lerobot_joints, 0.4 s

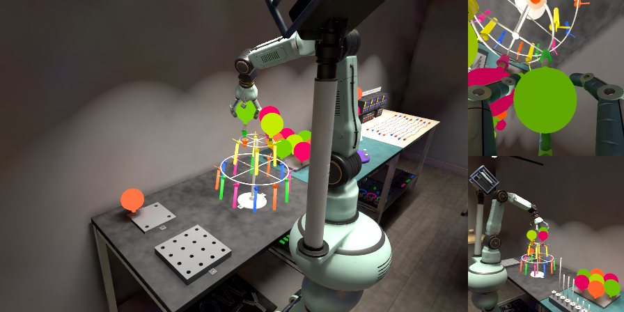R joints -3 0 105 -28 55 9, 470 -74 1213, 30 -37 -88, 95 17 25, 84, tips 0 -51 147, 44 23 147, -44 23 146. Torso joints 305. Base. Camera -385 866 1579, 63 -65 -42, -70 -71 4
{"j1.pos": -2.7, "j2.pos": -0.2, "j3.pos": 105.5, "j4.pos": -28.1, "j5.pos": 54.7, "j6.pos": 9.1, "grip.pos": 59, "thumb_x.pos": 0.0, "thumb_y.pos": -51.1, "thumb_z.pos": 146.6, "index_x.pos": 43.7, "index_y.pos": 23.0, "index_z.pos": 146.5, "middle_x.pos": -43.6, "middle_y.pos": 23.5, "middle_z.pos": 146.3, "t1.pos": 305.4, "forward.pos": 0.0, "left.pos": 0.0, "turn_left.pos": 0.0}

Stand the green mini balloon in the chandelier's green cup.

{"j1.pos": -2.2, "j2.pos": 0.5, "j3.pos": 105.5, "j4.pos": -28.1, "j5.pos": 53.9, "j6.pos": 8.9, "grip.pos": 49, "thumb_x.pos": 0.0, "thumb_y.pos": -43.7, "thumb_z.pos": 146.2, "index_x.pos": 34.6, "index_y.pos": 16.8, "index_z.pos": 145.3, "middle_x.pos": -35.6, "middle_y.pos": 18.8, "middle_z.pos": 145.4, "t1.pos": 305.4, "forward.pos": -0.1, "left.pos": 0.0, "turn_left.pos": 0.0}
